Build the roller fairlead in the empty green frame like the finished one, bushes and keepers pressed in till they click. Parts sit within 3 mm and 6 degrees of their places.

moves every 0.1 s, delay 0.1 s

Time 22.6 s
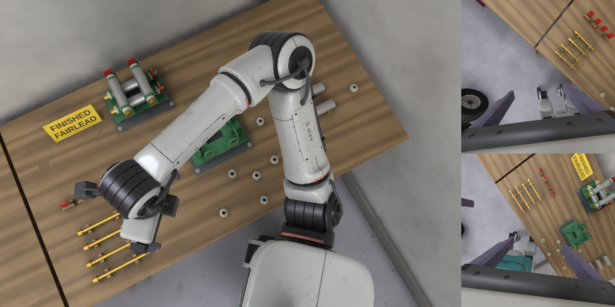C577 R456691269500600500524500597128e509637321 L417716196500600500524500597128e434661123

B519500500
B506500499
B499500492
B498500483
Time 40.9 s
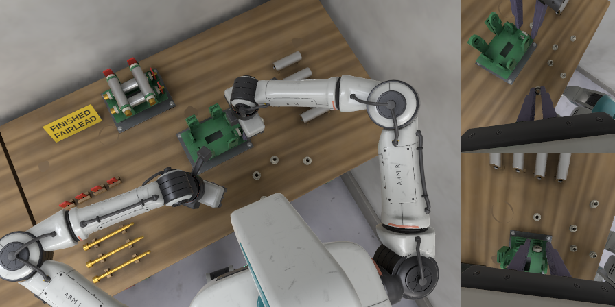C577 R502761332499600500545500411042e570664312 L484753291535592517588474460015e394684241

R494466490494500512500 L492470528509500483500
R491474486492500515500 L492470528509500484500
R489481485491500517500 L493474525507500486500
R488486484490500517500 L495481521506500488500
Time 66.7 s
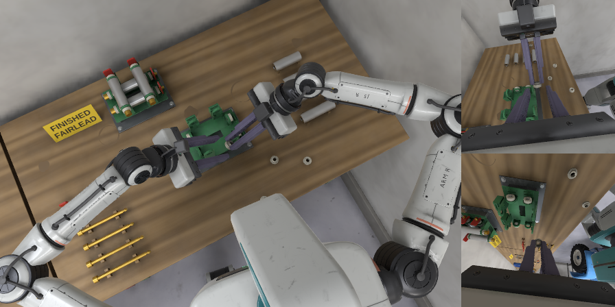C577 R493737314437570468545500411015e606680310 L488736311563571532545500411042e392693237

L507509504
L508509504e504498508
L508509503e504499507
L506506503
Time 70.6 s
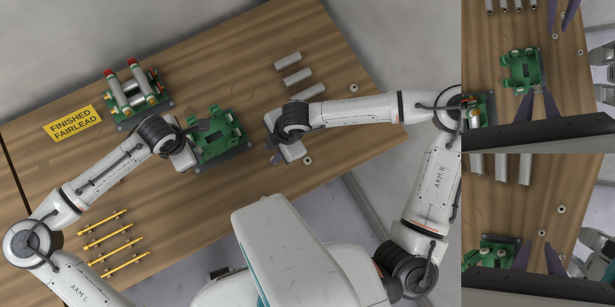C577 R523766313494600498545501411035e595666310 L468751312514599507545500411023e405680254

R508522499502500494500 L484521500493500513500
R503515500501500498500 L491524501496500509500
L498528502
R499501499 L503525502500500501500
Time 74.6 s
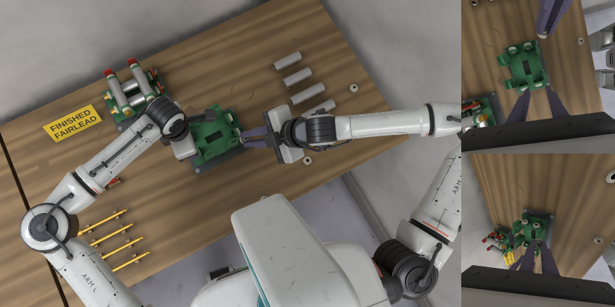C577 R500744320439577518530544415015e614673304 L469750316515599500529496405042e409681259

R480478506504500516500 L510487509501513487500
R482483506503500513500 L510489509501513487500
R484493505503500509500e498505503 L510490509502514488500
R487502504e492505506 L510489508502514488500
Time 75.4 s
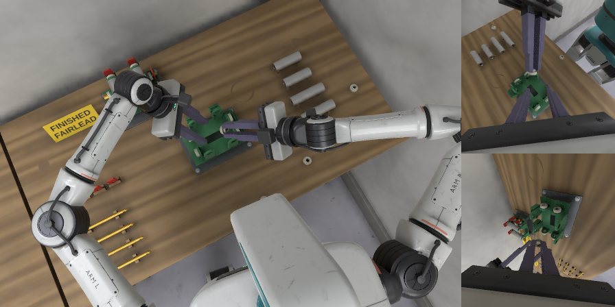C577 R490737323424561522519554418015e614678305 L477739324550586490487496401042e413689263

L509490506501511489500
L510492505501509491500
L512495501501506495500
L512498498500503498500e504499503
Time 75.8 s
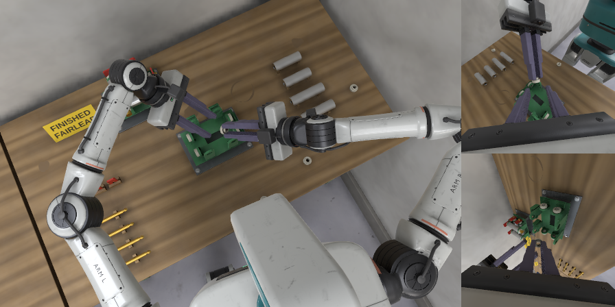C577 R490737323424561522519554418015e614678305 L481736326559579484474500404042e417692266

L508499498e502497500
L503500500
hold
hold
hold
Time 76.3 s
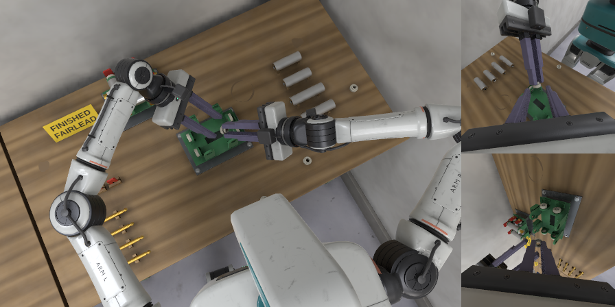C577 R490737323424561522519554418015e614678305 L484736325559579483472500404042e418691267

hold
L502503499
L504507499
L507510499
L508511499501500500500
L508510499
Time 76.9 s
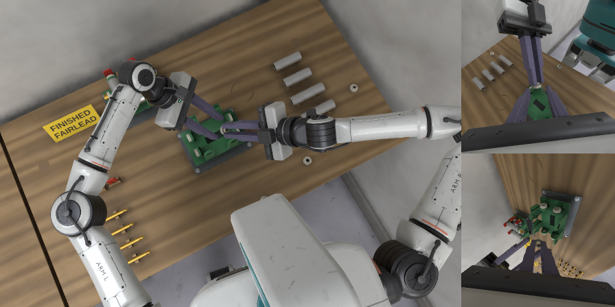C577 R490737323424561522519554418015e614678305 L486739325559579483472500404042e418693267

L506507499
L503504500
hold
hold
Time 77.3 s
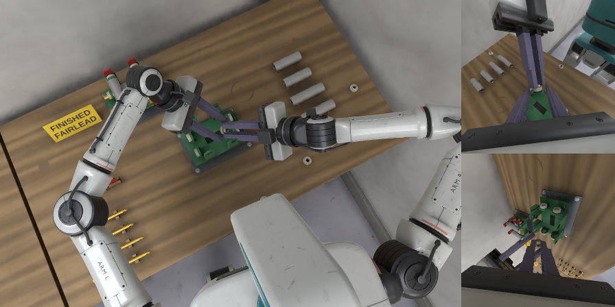C577 R490737323424561522519554418015e614678305 L488741324559579483472500404042e419694267

L500500500500500501460
L500500500500500501460
L500500499500500500460
hold
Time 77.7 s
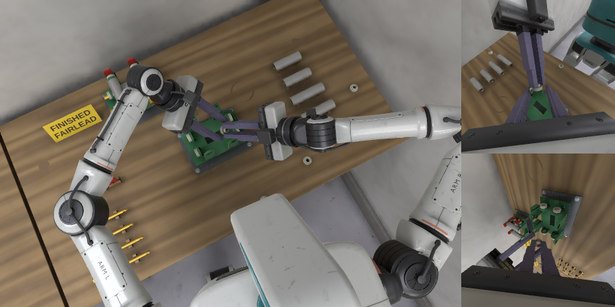C577 R490737323424561522519554418015e614678305 L488742324558579483472500404034e419694267

L500500500500500500477
hold
hold
hold
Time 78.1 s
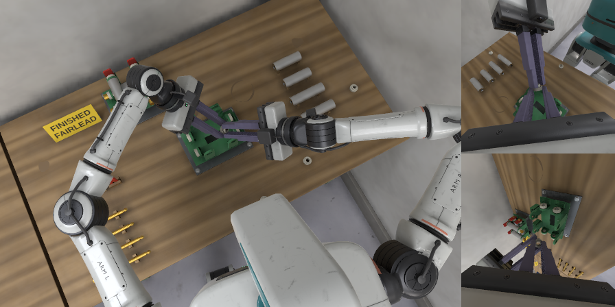C577 R490737323424561522520554418015e614678305 L488742324558579483472500404022e419694267

hold
hold
hold
R500500500500500500517
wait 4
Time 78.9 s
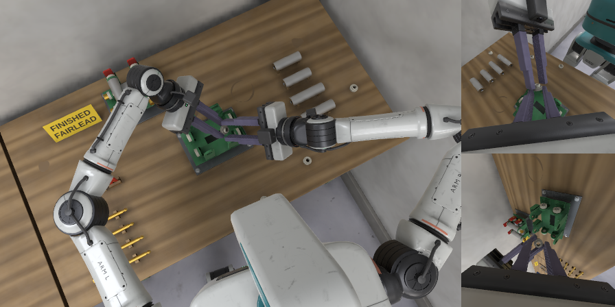C577 R490737323424561522519554418032e614678305 L488742324558579483472500404022e419694267

hold
R503498499
R509493497500500499500
R515493493500500497503 L497502501
R518499487499500494500 L492506502500501500500
R518509481497500489500 L488507504502503502500
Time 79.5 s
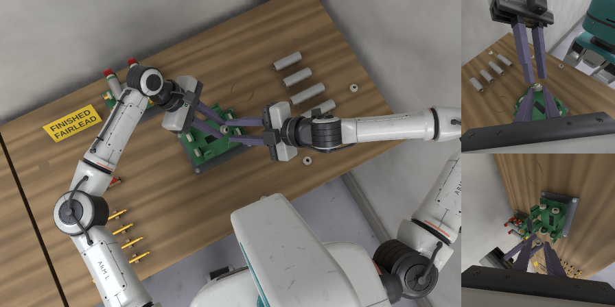C577 R495735321426564522521553418032e618675302 L487742325558579483472500404022e419695267

R516518476495500485500 L488506507504507505500
R514524473495500483500e481484507 L488504509505510507500
R515526473495500482500 L487504510506512509500
R515526473495500481500 L486503510508514510500
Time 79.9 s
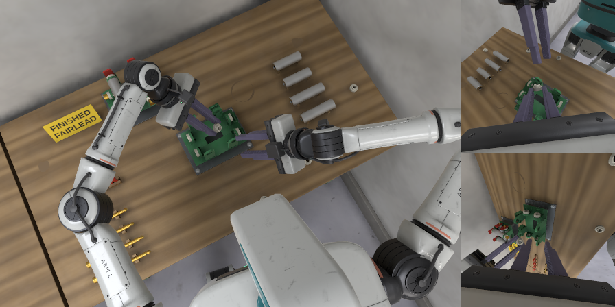C577 R502743311442580517532542415035e612669304 L482745328550584482461503408022e424692270

R515525472494500481500 L486502510508514509500
R515524472494500482500 L486502511508514509500
R516524472495500482500e464489509 L486503512508514510500
R516524472495500482500e460490508 L486502512508514510500
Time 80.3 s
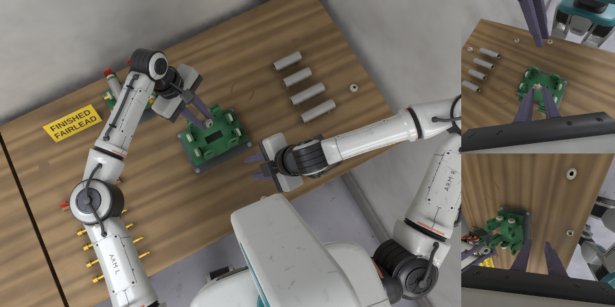C577 R508754298466594510541524412035e598665309 L476746332534592483441507419022e430689273

R516524472495500482500 L486502512508514510500
R515524474495500483500 L486502512508514509500
R514523477495500485500 L487502512508514509500e505490501
R510522483496500489500 L486502512508513510500
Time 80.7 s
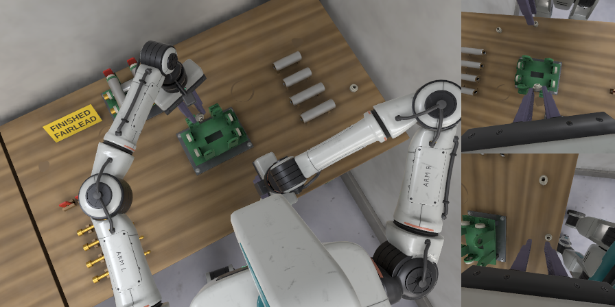C577 R515765287492600503545506411035e581665312 L470747338518598489424506435022e434685274

R505520491498499494500 L487501512507513510500
R502514497 L489503511506512508500
R500506499500500500500 L491508509506510506500
L494516504504507504500
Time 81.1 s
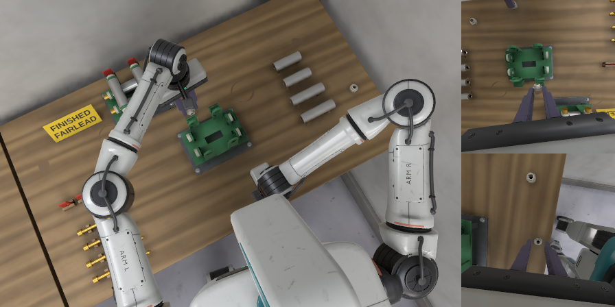C577 R517772283500600500545500411035e575668313 L465748343503600497413501451022e435683274

L498524499502503502500
L502524496
L503515494
L503507494
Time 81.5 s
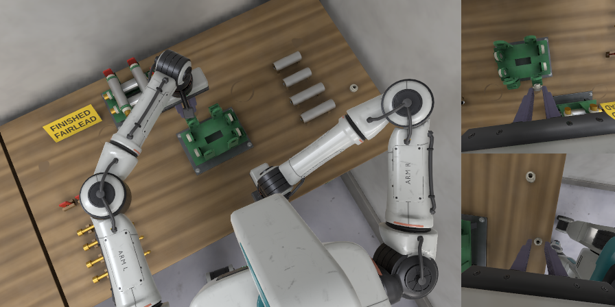C577 R517772283500600500545500411035e575668313 L464757342500600500411500455022e432688274

hold
hold
hold
R500506500 L501500498
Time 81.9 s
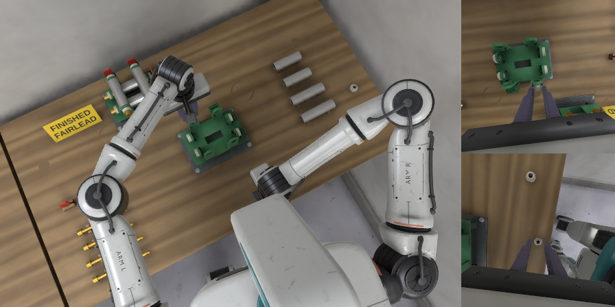C577 R517772283500600500545500411035e575668313 L464758341500600500411500454022e431688273

R500512500500500499500 L502501496499501500500
R500513499 L503501494
R500511500500500500465 L504500493
R500507500 L504500492499500499500
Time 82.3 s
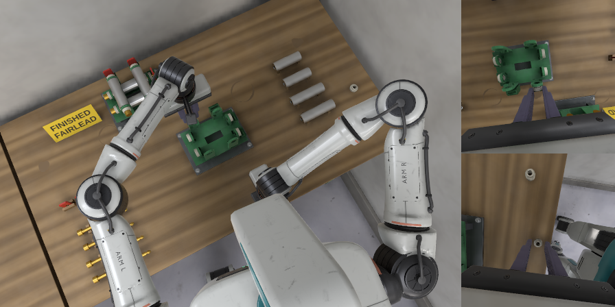C577 R517777283501600500545500411035e573671314 L465758339500600500411500455022e430688273

L506500490497500499500
L507500486496500499500
L509500484496501498500e498497499
Re499497499
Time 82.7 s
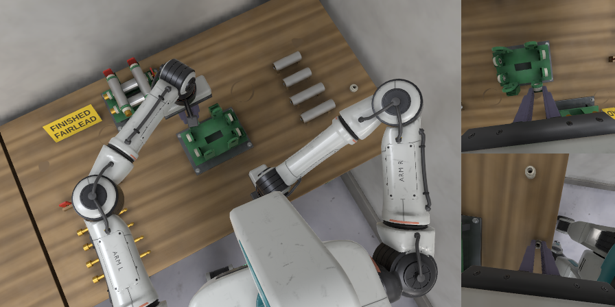C577 R517778283500600500545499411015e573672314 L465758339500600501411500454023e428687272

hold
R501499498 L506500489
L504500493496501499500
L502500497497501500500
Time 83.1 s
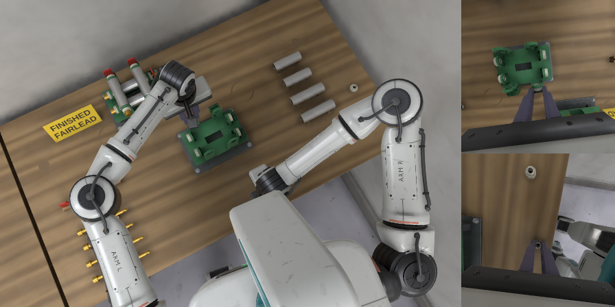C577 R517778283500600500545500411015e573671314 L465758339500600501411501454023e429687272

L500500501498501500500
L499500502
hold
hold
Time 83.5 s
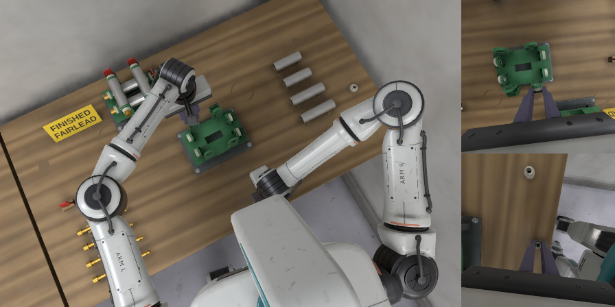C577 R517778283500600500545500411015e573671314 L465758339500600499411500455023e431688273

L500500502
L499500502
R500500501
L499500502501500500500
R500500501
hold
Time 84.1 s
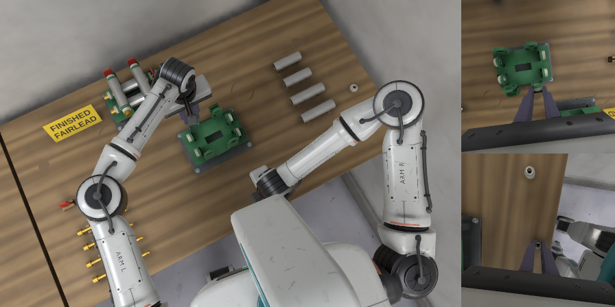C577 R517778283500600500545500411015e573671314 L465758339500600499411500455022e431688273

hold
L500500500500500500500
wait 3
R500493501 L500500500500500500514
R499484502500500501500
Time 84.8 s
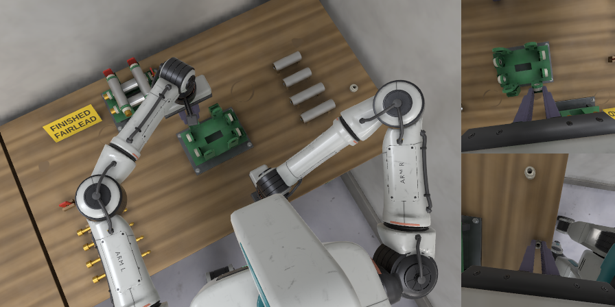C577 R517777283500600500545500411015e574670314 L465758339500600499411500455022e431688273

R496476508501500505500
R491472515503500509500
R486473521504500513500
R483475525505500516500 L500499501500500500506
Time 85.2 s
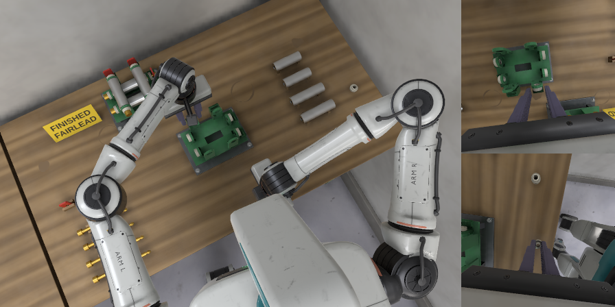C577 R514767288490599503545507411015e584665312 L466758339500600499411500455036e431688273

R482477528505500518500e540499493 L499492503
R482477528505500518500e537502492 L499484504
R482476528505500518500e535506492 L500477503499498499500
R482475528505500518500e533510492 L501476501498495497500
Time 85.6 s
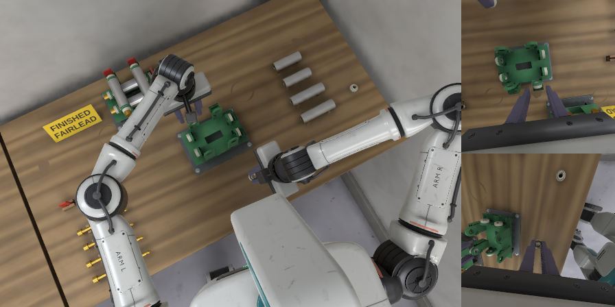C577 R507756300465593510540525412015e600666308 L465754340500600499411500455042e432685274

R483475528505500518500e530510491 L505481497496492494500
R483475528505500518500e526511491 L508489492493488492500
R482474528505500518500e523514493 L509493490492486491500
R483475527505500518500e519514494 L510493489492486491500
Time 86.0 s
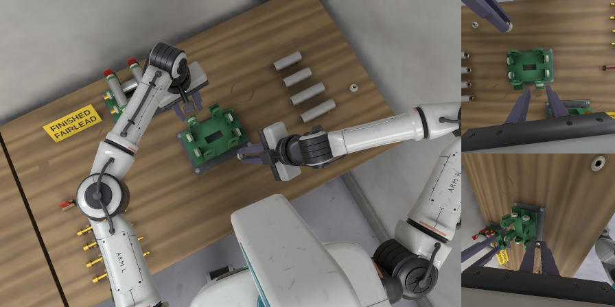C577 R499745312441579517532541415015e612671305 L468746338511599492419504442042e433684274

R485478525505500516500e514512495 L510492489492486491500
R486483521504500513500e508512498 L511492490492485490500
R486492515503500509500e499511503 L510492490492485490500
R488501509e493508506 L509492490492485490500
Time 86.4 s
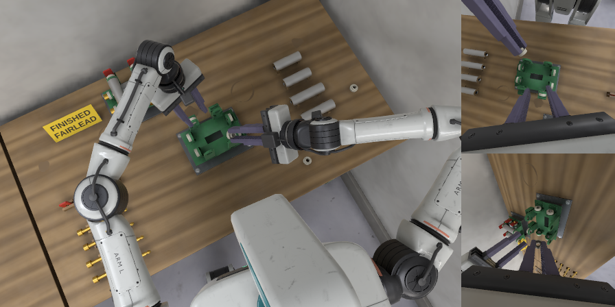C577 R493737322426564521521553418015e615676304 L472743334527595484434507425042e430685273

R492503503500501502500e495503504 L510492490492486490500
Re498501501 L510491491492486490500
L511490491492486490500
L510491492492486491500
